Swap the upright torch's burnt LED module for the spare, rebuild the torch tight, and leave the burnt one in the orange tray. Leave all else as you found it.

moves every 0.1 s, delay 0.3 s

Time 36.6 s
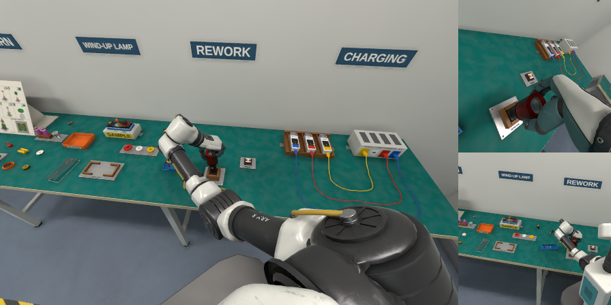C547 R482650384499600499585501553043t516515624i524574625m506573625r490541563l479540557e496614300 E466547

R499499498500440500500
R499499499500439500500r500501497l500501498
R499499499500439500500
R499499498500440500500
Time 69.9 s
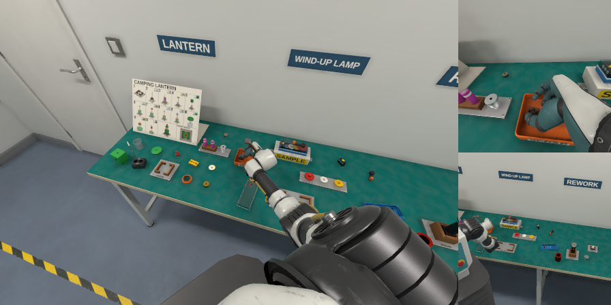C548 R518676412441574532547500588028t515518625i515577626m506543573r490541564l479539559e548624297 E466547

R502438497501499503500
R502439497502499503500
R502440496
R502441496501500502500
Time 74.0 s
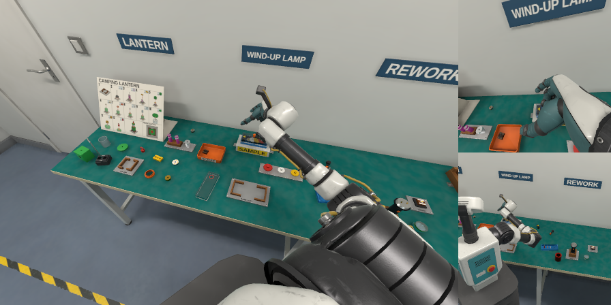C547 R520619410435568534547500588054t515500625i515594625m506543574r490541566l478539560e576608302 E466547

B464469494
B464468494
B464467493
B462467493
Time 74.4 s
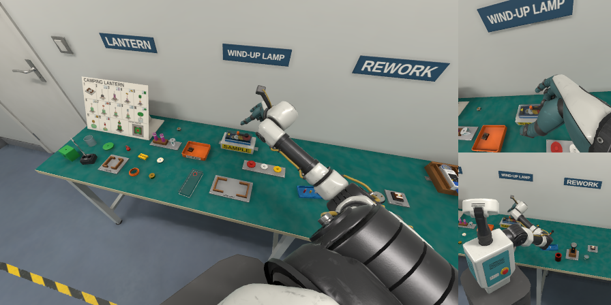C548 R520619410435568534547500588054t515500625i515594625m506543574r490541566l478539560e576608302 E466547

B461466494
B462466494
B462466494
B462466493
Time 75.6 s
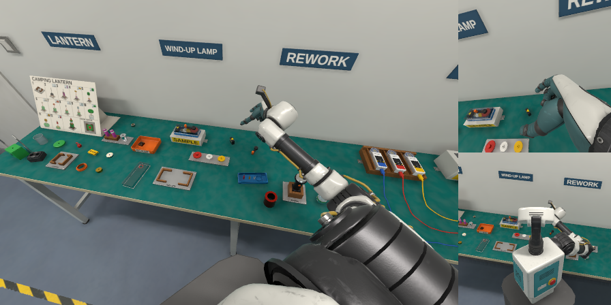C548 R520619410436568534547500588054t515500625i515594625m506543574r490541566l478539560e576608302 E466547

B465469494
B466470494
B467471494
B467471494
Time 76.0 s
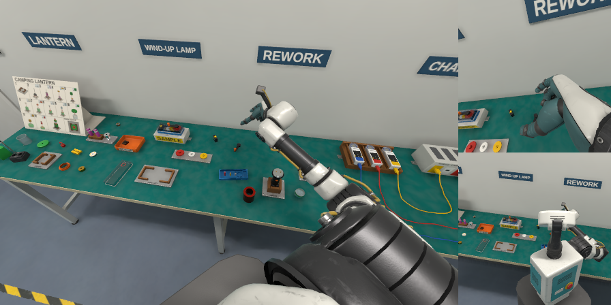C548 R519619410435568534547500588054t515500625i515594625m506543574r490541566l478539560e575608302 E466547

B468472495
B470473495
B471474495
B472475495
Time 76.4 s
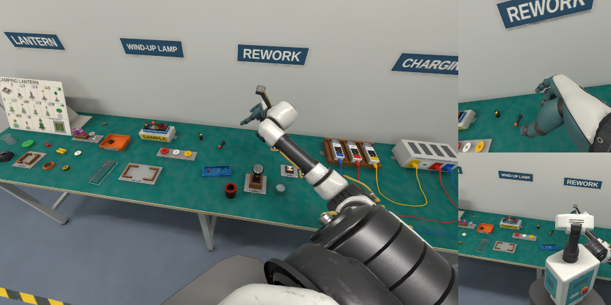C548 R519619410435568534547500588054t515500625i515594625m506543574r490541566l478539560e575608302 E466547

B473477496
B475478496
B477480496
B479481496
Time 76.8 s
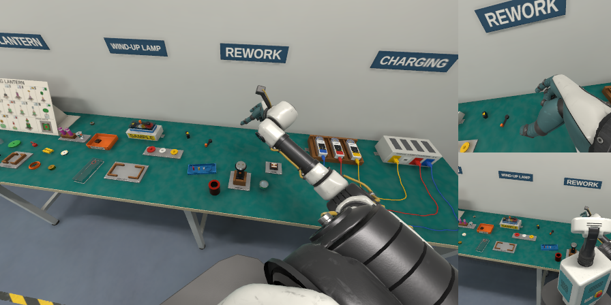C548 R519619410435568534547500588054t515500625i515594625m506543574r490541566l478539560e575608302 E466547

B480482497
B482484497
B483485497
B485487497
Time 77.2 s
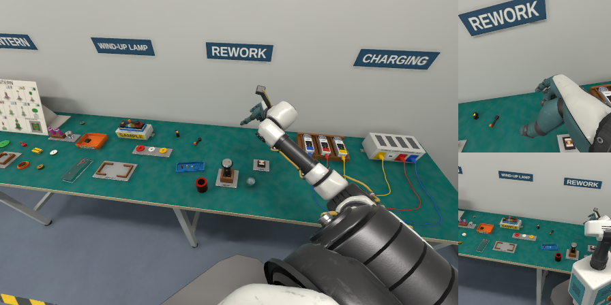C547 R519619410435568534547500588054t515500625i515594625m506543574r490541566l478539560e575608302 E466547

B487488498
B489490498
B491492498
B493494499
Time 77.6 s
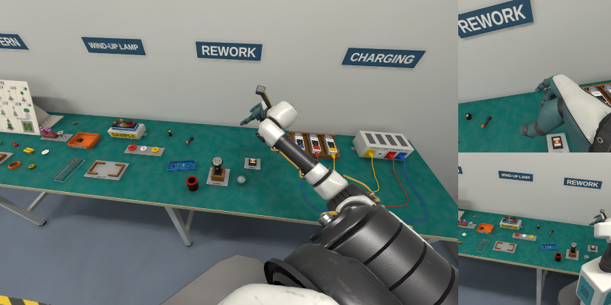C547 R519619410435568534547500588054t515500625i515594625m506543574r490541566l478539560e575608302 E466547

B495495499
B496497500
hold
hold
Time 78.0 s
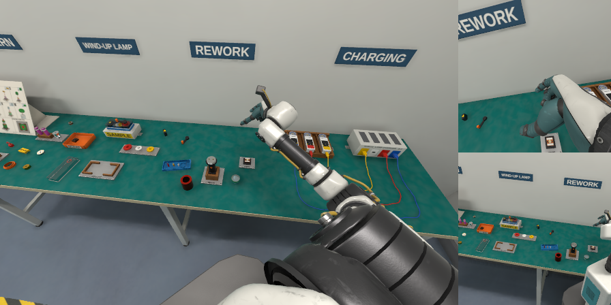C547 R519619410435568534547500588054t515500625i515594625m506543574r490541566l478539560e575608302 E466547

hold
hold
hold
hold
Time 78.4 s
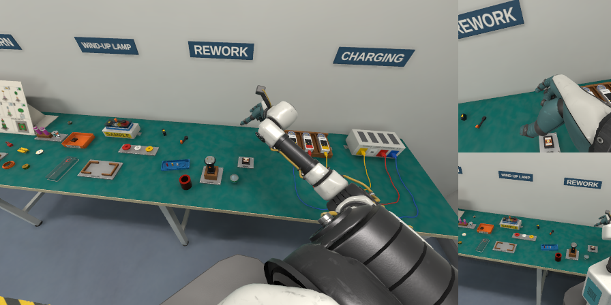C547 R519619410435568534547500588054t515500625i515594625m506543574r490541566l478539560e575608302 E466547

hold
hold
hold
hold
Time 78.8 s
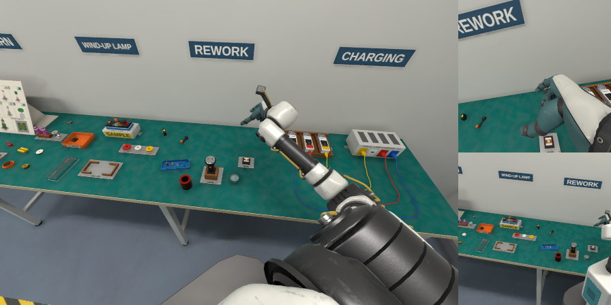C548 R520619410435568534547500588054t515500625i515594625m506543574r490541566l478539560e576608302 E466547

Rt500498500i500503500
Rt500494500i500507500
Rt500490499i500509499
Rt500491498i500507498
hold
Ri501502499
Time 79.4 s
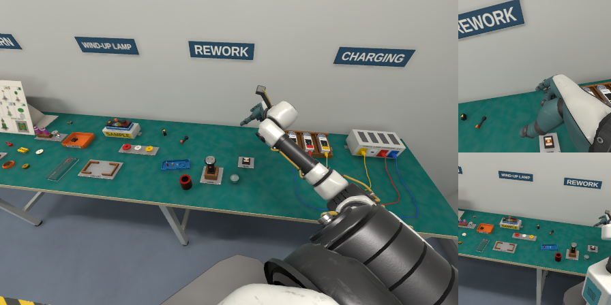C548 R520619410435568534547500588062t515495625i515600625m506543574r490541566l478539560e576608302 E466547

hold
hold
hold
hold
hold
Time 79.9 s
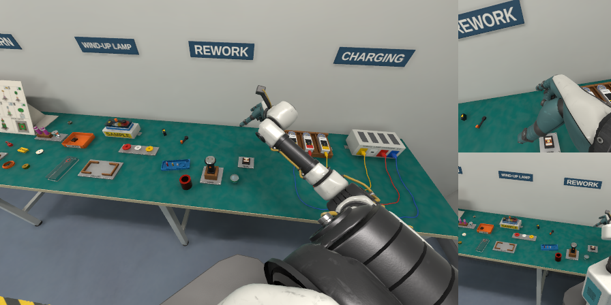C548 R520619410435568534547500588069t515488623i515601625m506543574r490541566l478539560e576608302 E466547

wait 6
R500504500500499500500t500515501i499492500
R501512500500497500500t500518499i499489500
R503525501500493499500t501516495i500490499
R505537502500490498500t500512487i500490489
R507548501499489498500t501510485i501488482
R508554500499488498500t500505491i501491485
R509557497499489499500t500504495
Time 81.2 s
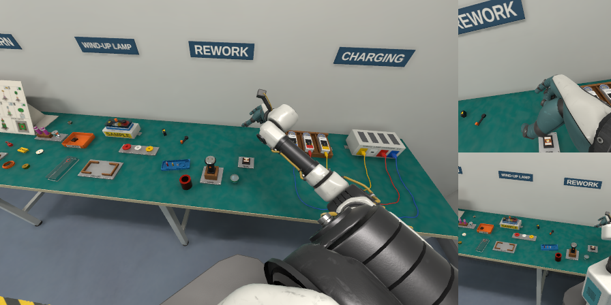C547 R520624411434568532543500590046t515505622i515590625m506543574r490541566l478539560e576609301 E466547

R509557495500489499500t500502499i500500501
R509557492500491498500t500506498i500497500m500500498r500500498l501500498
R509555491500492498500t500500501i500498499m500500499r500499500l501500500
R508552490500493498500t500502500i501496498m500500498r500500499l500500499
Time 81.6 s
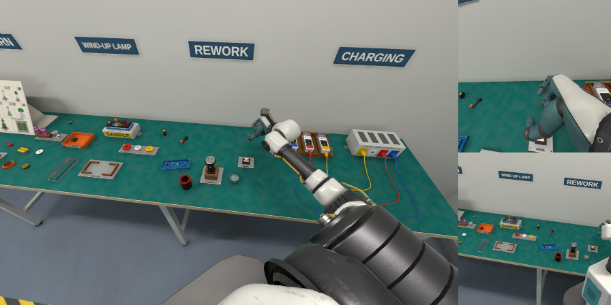C548 R523644411432570520529500596030t516515608i516578608m506543574r490541566l478539560e574612299 E466547

R507546491500494499500t500498500i500502500m500500501r500500501l500500501
R504535492500495499500i500502500
R503521495
R501509497
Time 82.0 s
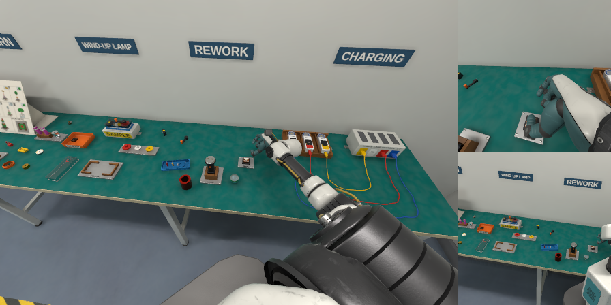C548 R527666408431571512518500598026t516518608i516575607m506543573r490540565l479539559e569615299 E466547

hold
hold
hold
hold
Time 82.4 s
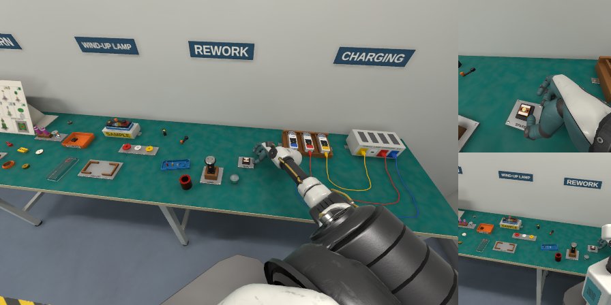C548 R528677405431572509513500599028t516517607i516577608m506543574r490540566l479539560e566616301 E466547

hold
hold
R500497498
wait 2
R499498499
hold
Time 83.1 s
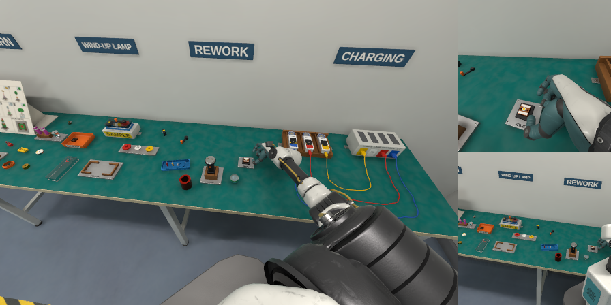C548 R529677405431572509513500599028t516517607i516577608m506543574r490540566l479539560e566616301 E466547

R497501499t501502499i500499500
R493504499t500505499i500496499m500500499r500500499l500500499
R489509499t500502500i500499500m499500500r500499500
R485513500t500503499i500497499m500500499r500500499
R485515500t500499500i500499500m500500501r500500501
R485513500t500502500i500497500m500500499r500500499
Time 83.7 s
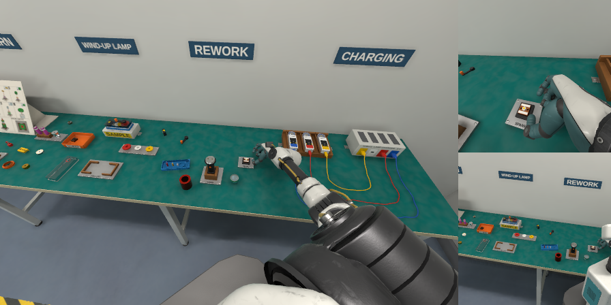C548 R528678405431572509513500599026t516519606i516576607m506543574r490540566l479539560e565616301 E466547

R489510500t501503500i501496501m500500501r500500501l500500501
R491508500i501496501
R493504500t501504500i501495500
Ri500495500
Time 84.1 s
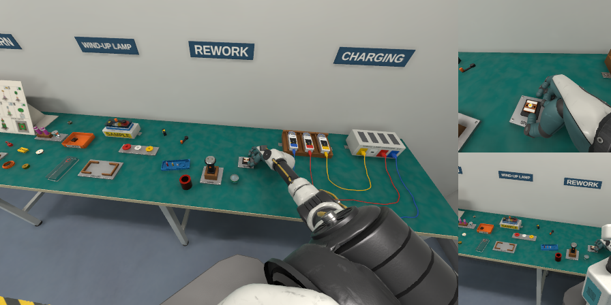C548 R523684406431572509513500599023t516520606i517573607m506543574r490540566l478539559e558618303 E466547

R497501497i500495500
Rt500502500i500495500
Rt500503500i500495500
R498501497t500500499i500499499
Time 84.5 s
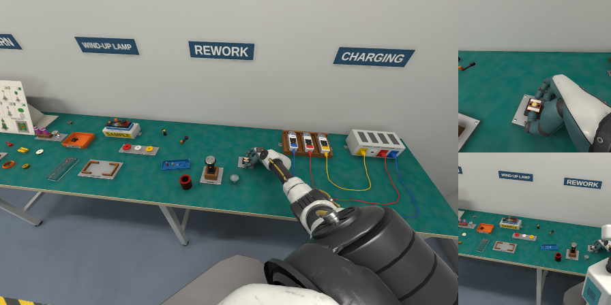C547 R520686407431572510513499599015t517525606i518567608m506543574r490540566l478539560e554618305 E466547

Rt500502499i501497498m500500498r500500498l501500498
Rt500505498i501495497m500500497r500500497
R498497497m500500497l501501497
R497491496t500506498i501493497m500500497r500500497
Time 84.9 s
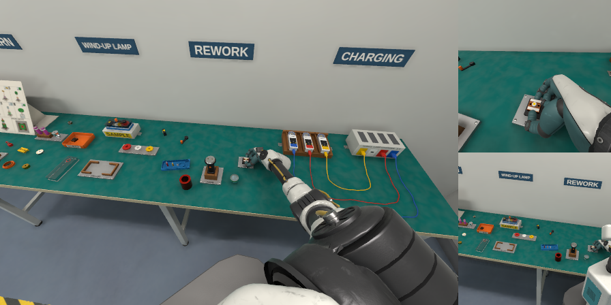C547 R520686407432572510513499599013t517526607i518564608m506543574r490540566l478539560e554618305 E466547

R493482493m500500497r500500497l501500497
R487474490500499500500t500503498i501494498m500500497r500500497l500500498
R477467484500498500500t500501499i501496499m500500497r500500497l500500498
R469463480500497500500t500502499i501495498m500500497l500501498
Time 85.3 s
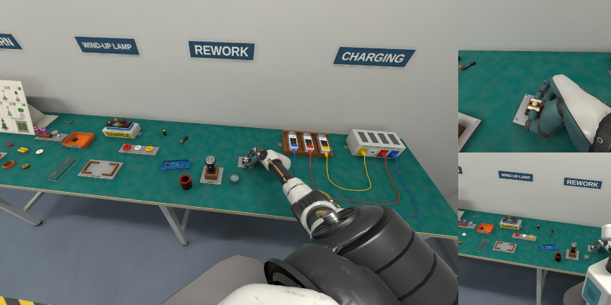C548 R520686406431572509513500599011t517527606i518564608m506543571r490540564l479539557e555618304 E466547

R465462476i501494498m500500497r500501498
R464463475t500503498m500501498l500501498
R463464474500499501500t500504498i501493497m500501498r500501498
R463465475t500505498m500501498
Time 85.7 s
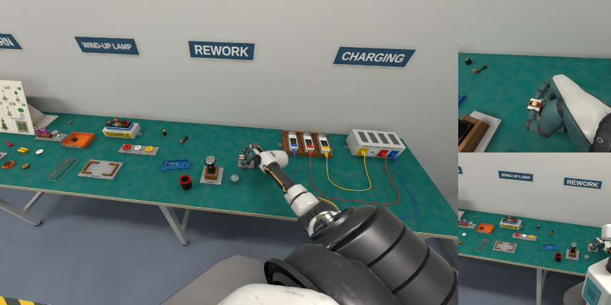C548 R512675401431572508511500599011t517528607i518565608m506544567r490540560l479540554e559621296 E466547

R464467474500500501500i501492497r500501498l500501499
R468471476500501500500
R476478481500501500500r499501499
R484485488
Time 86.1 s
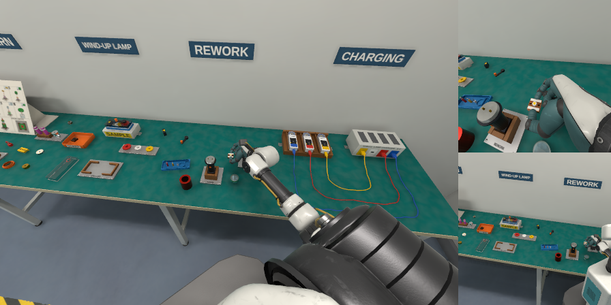C547 R500663393431572507510500599012t517528607i518564608m506545564r490541558l478541552e558625288 E466547

R492492494
hold
hold
hold
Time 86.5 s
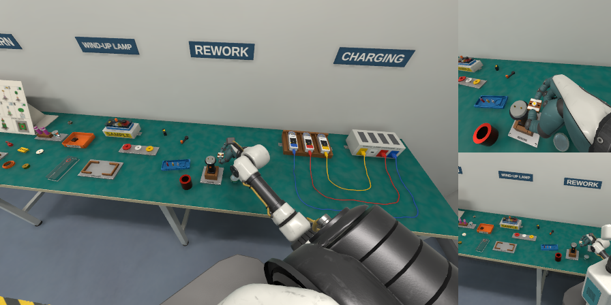C547 R489652385431572508511500599012t517528607i517564608m506545563r490542556l478542551e553629283 E466547

hold
hold
R499499499
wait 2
R494500500
R487501501
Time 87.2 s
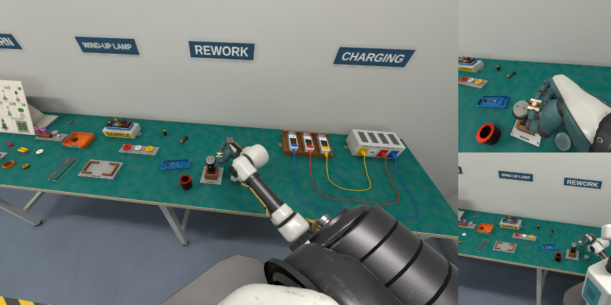C547 R488652384431572508511500599012t517528607i517564608m506545563r490542556l478542551e552629283 E466547

R478502502
R474502501500499500500t500504498i501493497m500500499r500501499
R477505501t500502499i501495498r500501500
R485508500t500501499i501496498m500500502r500500501l501499501
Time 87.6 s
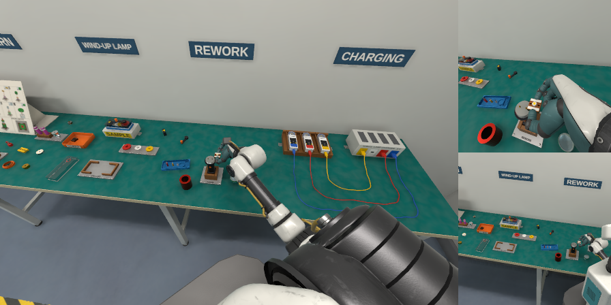C547 R486652385431572508511500599012t517528607i517564608m506545563r490542556l478542551e549630283 E466547

R494510500r500500502l501499502
R498508499m500499503r500499502
R500506499
R500505499
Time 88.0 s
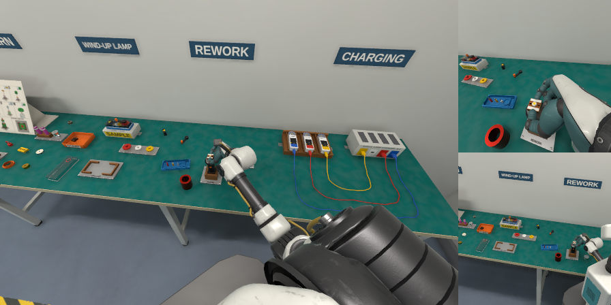C547 R478656385431572507510500599012t518528607i518564608m506545564r490542557l478541552e540631283 E466547

hold
hold
R499500499t499502498i500495498
Rt499503498
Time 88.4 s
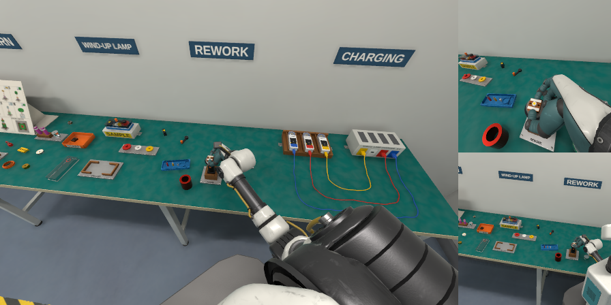C547 R478658386431572507510500599011t518527607i518564608m506544566r490542559l479541553e539631283 E466547

Ri501494498m500501499r500501499l500500499
Rt500502499i501497499m500500499
Rt501500500i500499500m500499500r500499500l500500501
Rt500497500i500502500m500499501r500499501l500500501
Rt499495501i499504500
Rt498491501i498512500m500500502r500500502l500500501
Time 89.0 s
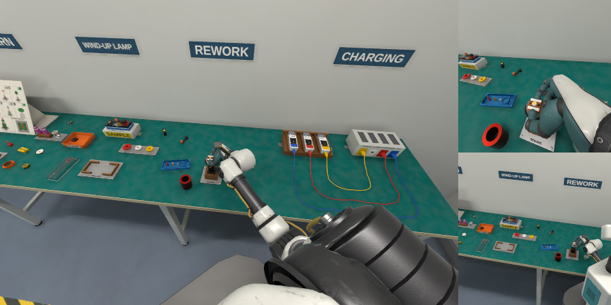C547 R478658386431572507510500599012t518528607i518564608m506544565r490542558l478541552e539631283 E466547

Rt496488502i497517501m500500505r500498503l501498503
Rt496487502i497516501m500500506r500498503
Rt499494501i499506501m500500505r500499503l501499503
Rt501500499i500499500m500500503
